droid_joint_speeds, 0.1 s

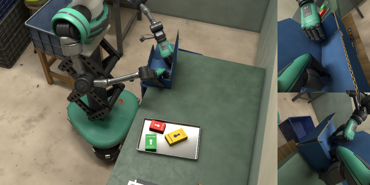R joints 19 21 -18 102 58 -75 -88, 490 -90 880, 50 9 -86, -20 98 -1, 13, tips 16 33 122, 21 62 124, 4 61 124, -12 62 122, -28 64 110. L joints 27 39 -45 116 31 -61 -7, 457 82 875, 27 15 -95, -57 82 -3, 0, tips 16 -38 124, 22 -51 126, 2 -47 124, -12 -45 120, -26 -47 108. Torso joints 310. Base. Camera 921 -1360 2409, -27 58 -77, 92 39 -3

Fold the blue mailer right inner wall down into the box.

[0.00, 0.01, 0.00, 0.03, 0.00, -0.02, 0.03, 1.00, 0.000, 0.000, 0.000, 0.000, 0.000, 0.000, -0.001, -0.016, 0.003, 0.000, -0.026, 0.000, 0.000, -0.020, 0.000, 0.00, 0.02, 0.02, 0.04, 0.02, -0.02, 0.01, 1.00, 0.000, 0.000, 0.000, 0.000, 0.000, 0.000, 0.000, 0.000, 0.000, 0.000, 0.000, 0.000, 0.000, 0.000, 0.000, 0.000, 0.000, 0.000, 0.00]
